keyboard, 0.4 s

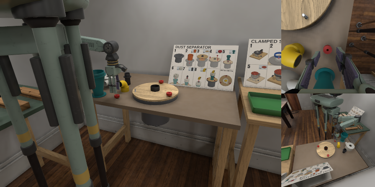R -170 370 956, 0 100 0, -37 0 -93, 48. Base. Camera 437, -2 40 92, 100 5 0

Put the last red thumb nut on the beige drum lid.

> f5
